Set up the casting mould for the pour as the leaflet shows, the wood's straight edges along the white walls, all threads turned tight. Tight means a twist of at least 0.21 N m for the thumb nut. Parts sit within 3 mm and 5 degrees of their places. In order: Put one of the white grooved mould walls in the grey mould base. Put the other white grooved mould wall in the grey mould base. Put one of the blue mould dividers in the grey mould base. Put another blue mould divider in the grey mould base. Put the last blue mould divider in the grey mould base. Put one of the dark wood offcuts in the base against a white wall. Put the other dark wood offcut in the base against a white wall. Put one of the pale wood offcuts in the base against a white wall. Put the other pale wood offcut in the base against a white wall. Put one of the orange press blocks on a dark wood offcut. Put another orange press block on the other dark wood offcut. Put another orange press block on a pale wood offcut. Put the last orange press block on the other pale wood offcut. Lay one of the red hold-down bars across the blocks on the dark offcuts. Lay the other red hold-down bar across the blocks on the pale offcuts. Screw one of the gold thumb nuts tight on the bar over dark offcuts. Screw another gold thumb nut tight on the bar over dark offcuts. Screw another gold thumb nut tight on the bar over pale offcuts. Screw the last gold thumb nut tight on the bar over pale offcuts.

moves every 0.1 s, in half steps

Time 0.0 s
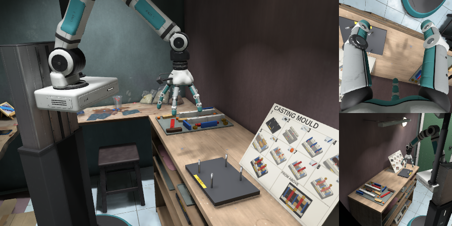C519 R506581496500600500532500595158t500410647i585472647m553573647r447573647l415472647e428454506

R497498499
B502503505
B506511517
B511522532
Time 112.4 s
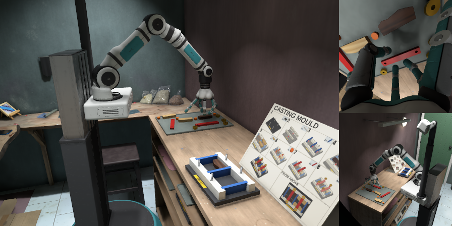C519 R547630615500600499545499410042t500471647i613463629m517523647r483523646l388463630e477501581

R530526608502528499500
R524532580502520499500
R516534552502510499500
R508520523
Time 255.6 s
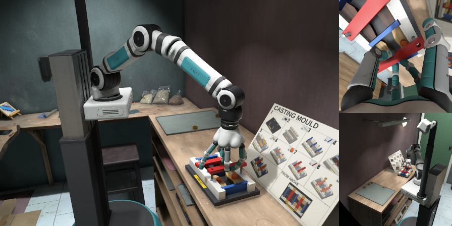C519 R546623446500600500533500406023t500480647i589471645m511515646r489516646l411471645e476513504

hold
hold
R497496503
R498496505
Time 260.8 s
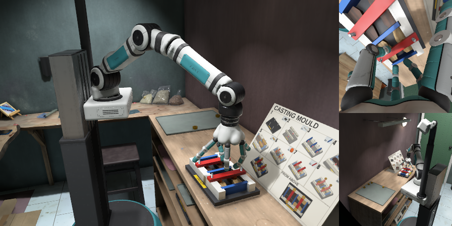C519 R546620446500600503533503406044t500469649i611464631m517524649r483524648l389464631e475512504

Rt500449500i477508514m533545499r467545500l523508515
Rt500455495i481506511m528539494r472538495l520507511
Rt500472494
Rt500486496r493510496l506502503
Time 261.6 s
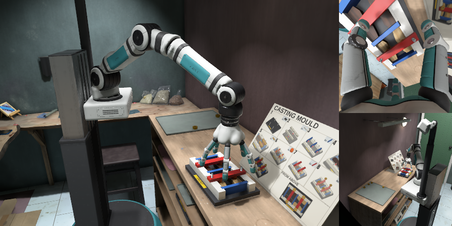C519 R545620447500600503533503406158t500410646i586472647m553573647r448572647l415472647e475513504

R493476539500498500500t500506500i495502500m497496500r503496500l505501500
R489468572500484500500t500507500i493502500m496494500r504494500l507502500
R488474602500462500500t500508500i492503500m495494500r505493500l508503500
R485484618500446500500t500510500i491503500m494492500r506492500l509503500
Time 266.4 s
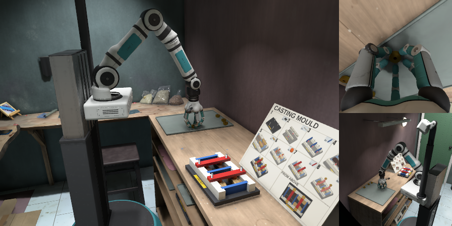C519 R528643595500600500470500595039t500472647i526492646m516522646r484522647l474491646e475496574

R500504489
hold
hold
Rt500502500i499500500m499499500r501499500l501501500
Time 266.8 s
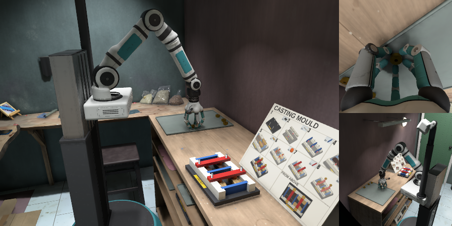C519 R528644594500600500470500595039t500472647i526492646m516522646r484522647l474491646e475496574

Rt500505500i496501500m497496500r503496500l504502500
hold
Rt500505500i496501500m497496500r503496500l505501500
Rt500505500i495502500m497496500r503496500l505501500
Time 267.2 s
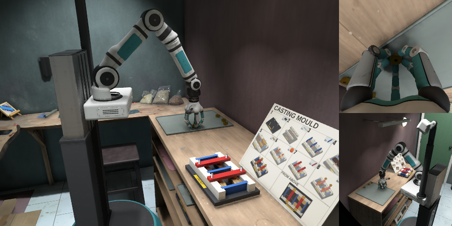C519 R528644594500600500470500595029t500478647i522493647m513518647r487518647l479493647e475496574

Rt500505500m497496500r503496500l505501500
Rt500499500i499500500m500500499r503496500l505502500
Rt500503498i496501498m498496498r502497498l503501498
Rt500507496i490503495m494491495r505492495l508503495
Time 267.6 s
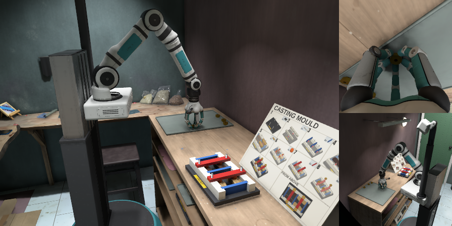C519 R529644594500600500470500595027t500479647i521493647m513518647r488516647l481494647e475496574

Rt500510496i488504494m492489494r506491494l510503494
Rt500509496
hold
Rm494490495
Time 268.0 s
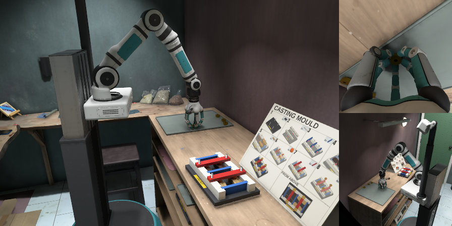C519 R528644594500600500470500595025t500480647i520493647m512517647r488516647l481494646e475496574

hold
hold
R500466489
R503434473
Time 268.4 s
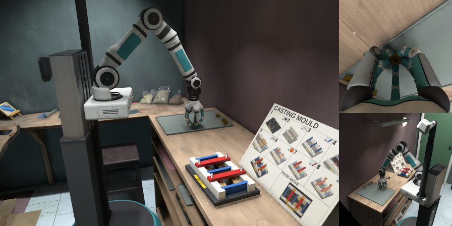C519 R529639593500600500470500596025t500480647i520493647m512517647r488516647l481494646e474494573

R510422439500496500500i489505494m494489494r507491494l511502495
R518426407500492500500
R523438386500490500500
R527452378498486501500t500510495i487505493m493488493r507490494l512503494
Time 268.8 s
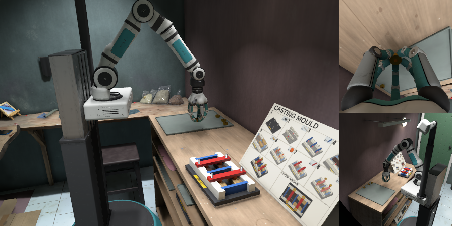C519 R532626575501600501466499594025t500480647i520493647m512517647r489516646l481494646e466486562

R525462374498484501500t500511495i485506492m492487492r508489493l513503493
R526468372498484501500t500511494r509488492l514503492
R526474370498484501500
R525480368500482500500m492486492
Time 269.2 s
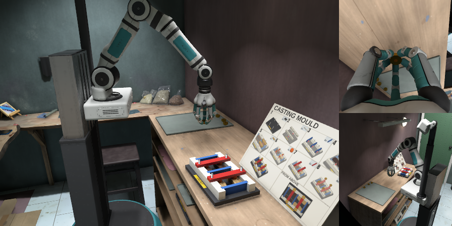C519 R538618544500600501453499588024t500480646i520493647m512517646r489516646l482494646e465484550

R525484368500482500500
R525486368497484499500
R526488370497484499500
R526492370498482501500
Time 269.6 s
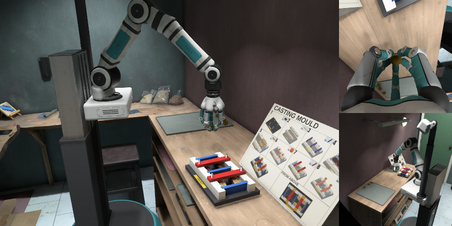C519 R544615515500600501442499581024t500480646i520493647m512517646r489516646l482494646e468487538

R528498369498484501500
R526502370497486499500
R525508372497486499500
R522516384499488498500
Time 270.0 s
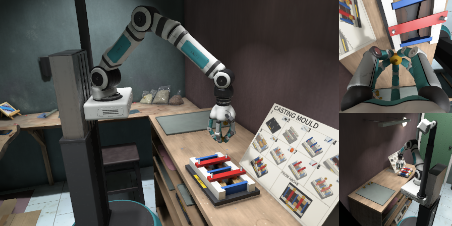C519 R549617487500600501433499574024t500480646i520493647m512517646r489516646l482494646e473496525

R516528414499492498500
R510534445497496499500
R505522477
Rt500509496i487506493m493488494r507490494l512501495
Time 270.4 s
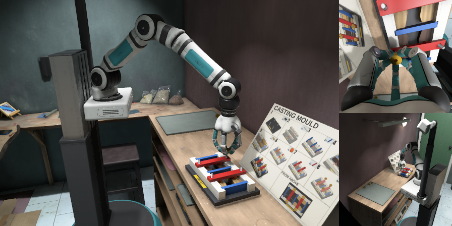C519 R551623476500600501431499572024t500480646i520493647m512517646r489516646l482494646e477504518

R498496501i488506494m494489495r506491495l510501496
Rt500508496i489505494m494490494r506492495
Rm495490494l510501495
hold
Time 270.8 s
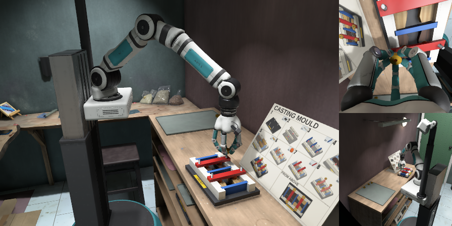C519 R551623476500600500431500572025t500479647i520493647m512517646r489516646l481493646e477503518

R497498503
R498498505
hold
hold
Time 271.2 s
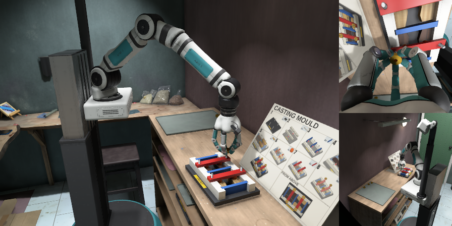C519 R551623477500600500431500572025t500479647i520493647m512517646r489516646l481493646e477503518

hold
hold
hold
R498502501
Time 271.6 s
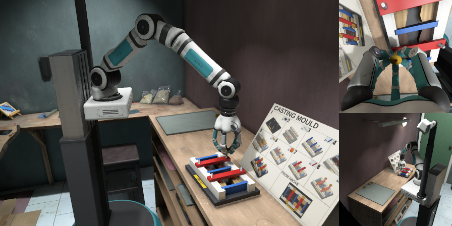C519 R551623477500600500431500572025t500479647i520493647m512517646r489516646l481493646e477503518

R498506501
R498508501
R498508501
R498508501
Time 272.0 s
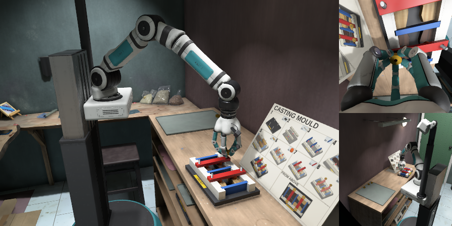C519 R551625477500600500431500572025t500479647i520493647m512517646r489516646l481493646e478504518

R498506501
R498506501
R498508501
R498506501
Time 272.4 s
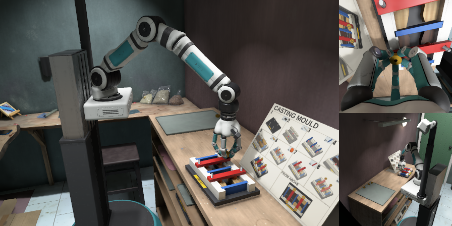C519 R551627477500600500431500572025t500480646i520493646m512517646r488516646l481493646e479505517

hold
Rt500509496i487505493m495488494r507491494l511502494
Rt500510495i486506492m494487493r508490493l513503493
Rt500511494i484506491m493486492r509489492l514503492
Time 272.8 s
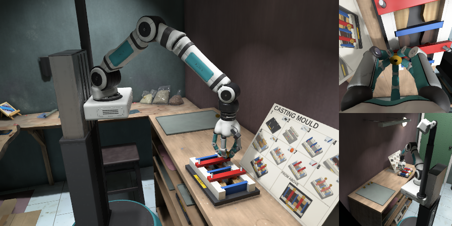C519 R551627477500600500431500572025t500480646i520493646m512517646r489516646l482494646e479505517

R498500501500522500500
R497500499500566500500r509489493
R497500499500596500500t500511495l514502493
R496500499502604499500
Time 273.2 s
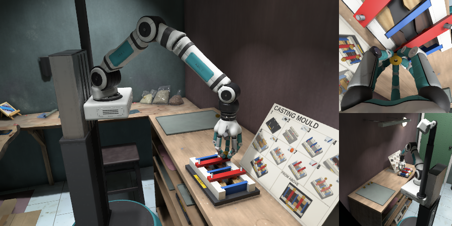C519 R552627477500600500476500597024t500480646i519493646m512516646r489516646l482494646e479506517

R496500499502604499500
R496500499500606500500
R496500501501606502500
R496500501501606502500
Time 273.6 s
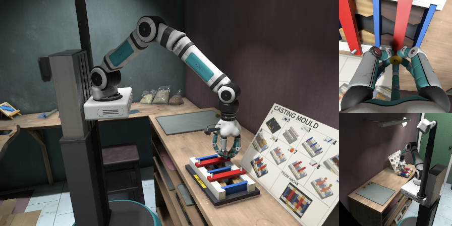C519 R551627476500600500544500590024t500480646i519493646m512516646r489516646l481494646e479506517

R496500499500606500500i485508492m492487493r508488493l515501493
R496500501500604500500
R494500502502604499500
R496500501502606499500
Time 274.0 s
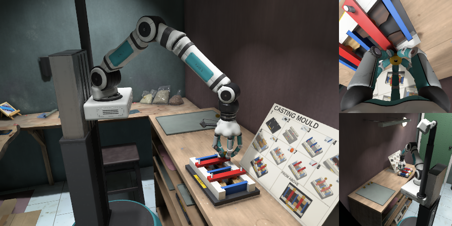C519 R551627476500600500598500521025t500480646i519494646m512517647r488516646l481494646e479505517

R496500501500606500500
R496500501500604500500
R497500503500604500500
R497500503500606500500
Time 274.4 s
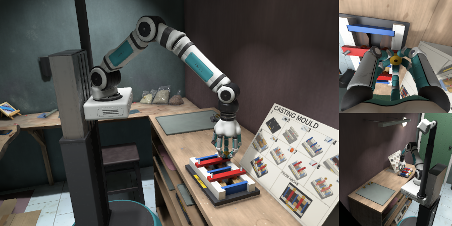C519 R551627476500600500588500453025t500480646i519494646m512517647r488516646l482494646e478505517

R497500503502606499500
R497500503502604499500
R497500503500604500500
R497500503500606500500
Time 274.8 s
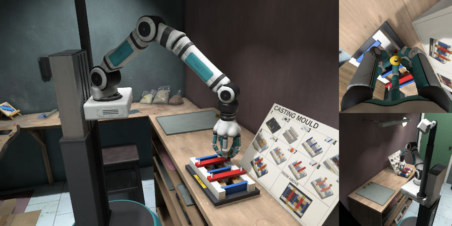C519 R551627477500600500518500402025t500480646i520494646m512517647r489516646l482494646e478505517

R499500503502606499500
R499500503502604499500
R498500501500604500500i484506491m493485492l514502493
R498500501500604500500
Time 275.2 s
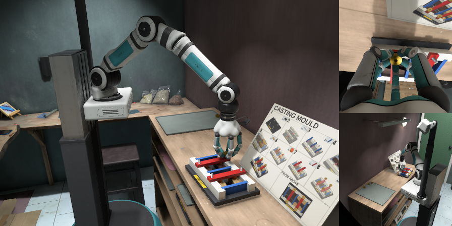C519 R551627477500600500450500413025t500480646i520494647m512517647r489516646l482494646e478505517

R499500503500606500500
R498500501500606500500
R498500501502604499500
R498500501502604499500
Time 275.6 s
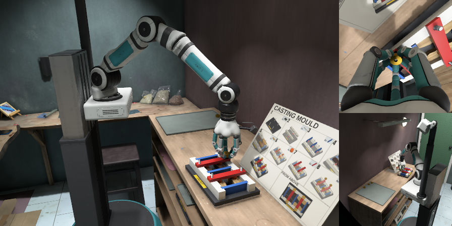C519 R551627477500600500403500475024t500480646i519493647m512517647r489516646l482494646e479505517

R498500501500600500500t500509496i487506493m494489494r506490494l512501494
R498500501500566500500t500503499i495502498m498496498r502496498l505501498
R498500501500526500500t500500499i501500500m500501500r500501500l499500500
R498500501500506500500t500499500
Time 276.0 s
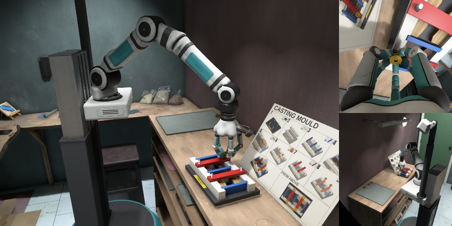C519 R551627477500600500403500525027t500479647i521492647m513518647r488517647l480494647e479505517

Rm500501500r500501500
Rt500499500i501500500m501501500r499501500l499499500
Rt500498500i502500500m502502500r498502500l498499500
Rt500495500i505499500m503504500r496504500l494498500
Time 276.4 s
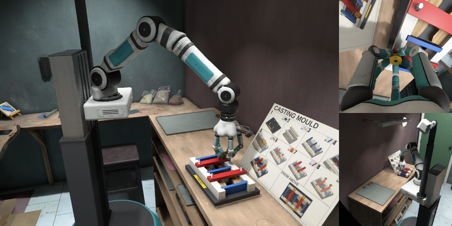C519 R551628477500600500403500525031t500477647i522492647m514519647r487518647l479493646e479506517

R498498501500484500500l495498500
R498498501500442500500
R498498501500408500500i501500500
R498498501500396500500
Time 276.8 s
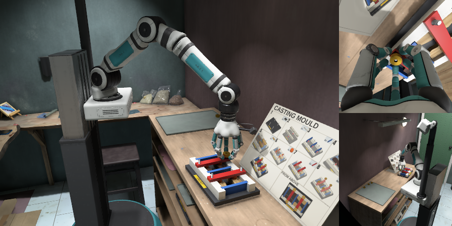C519 R551628477500600501403500477038t500473647i526491647m516522647r484521647l474491646e479506517

R497498499499396498500
R497496499499396498500
R498496501500396500500
R498498501500396500500m500499500
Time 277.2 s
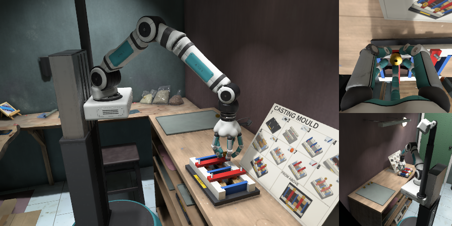C519 R551628477500600500449500414039t500473647i526491647m516522647r484522647l474491646e479506517

R498500501500394500500
R498498501500394500500
R498498501499396498500
R498498501499396498500
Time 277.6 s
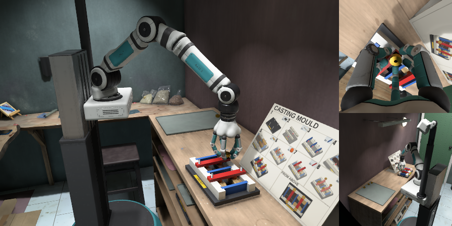C519 R551628477500600500526500403038t500473647i526491647m516522647r484522647l474491646e479506517

R498498501500396500500
R498498501500396500500
R498498501500394500500
R498498501498394501500
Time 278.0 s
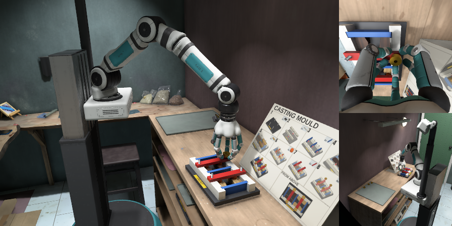C519 R551628477500600501582500443038t500473647i526491647m516522647r484522647l474491646e479506517

R498498501498396501500
R498498501500396500500
R498498501500396500500
R498498501499396498500
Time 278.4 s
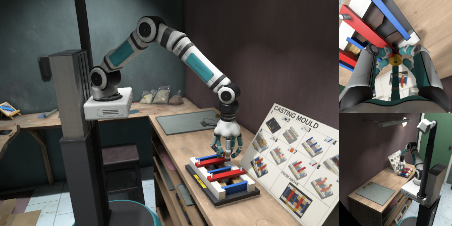C519 R551628477500600500598500519038t500473647i526491647m516522647r484522647l474491646e479506517

R498496501499396498500
R498496501500396500500
R498498501500394500500
R498500501500394500500
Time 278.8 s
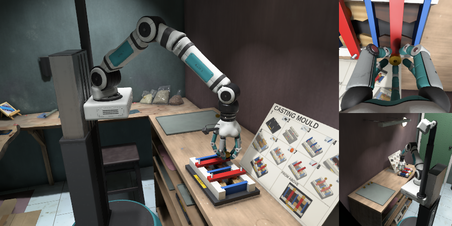C519 R551628477500600501554499584038t500473647i526491647m516522647r484522647l474491646e479506517

R498498501498396501500
R498498501498396501500
R498498501499396498500
R498498501499396498500
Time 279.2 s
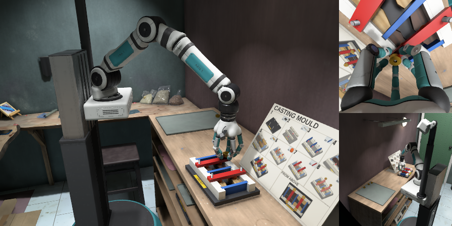C519 R551628477500600500469500595038t500473647i526491647m516522647r484522647l474491646e479506517

R498496501500396500500t500502500i499501500m499499500r501499500
R496498501500426500500t500505500i495502500m497496500r503497500l504501500
R498498501500468500500t500506500i494502500m496495500r503496500l504502500
R498498501500492500500t500506500i494502500m496495500r503496500l505502500
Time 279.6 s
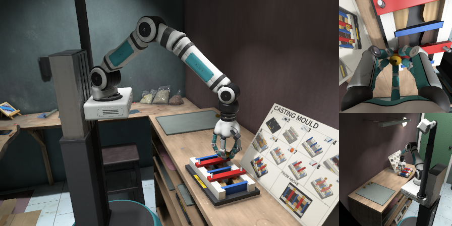C519 R551628477500600500431500572029t500478647i522493647m513518647r487519647l477493647e479506517

Rt500506500i494502500m496495500r503495500l505502500
Rt500501499i496501499m498497499r503495500l505502500
Rt500503498m498497498r501498499l502501499
Rt500508496i491503495m494492495r505494495l507502496
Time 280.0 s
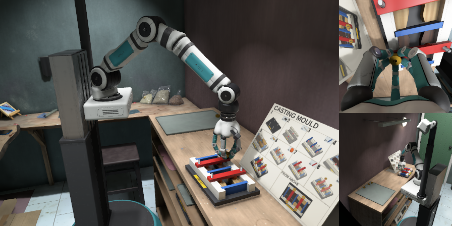C519 R551628477500600500431500572026t500478647i520493648m512516647r488517647l479493647e479506517

R498500501500532500500t500512494i486505492m491488492r508490492l513504492
R498498501500574500500i486505492r508489493
R498498501500598500500t500512494i486505492m491487492l513503493
R498496501500604500500t500512494i485506491m490486491r508487492l515503492
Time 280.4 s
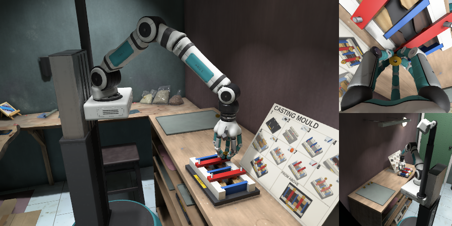C519 R551628477500600500470500596024t500480647i519494647m512516647r489517646l480494646e479506517

R498496501500606500500
R498498501500606500500i485506492
R498496501500604500500
R498496501500604500500
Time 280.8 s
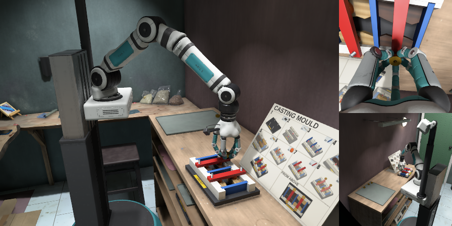C519 R551628477500600500556500583024t500480647i519494647m511516647r488516646l480494646e479506517

R498498501500606500500
R498496501500606500500
R498496501500604500500
R496496501500604500500
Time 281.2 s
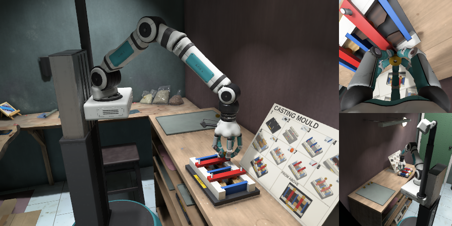C519 R551628477500600500596500527024t500480647i519494647m511516647r488516646l480494646e479506517

R496496501500606500500
R496496501500606500500
R496496501500604500500
R496496501500604500500
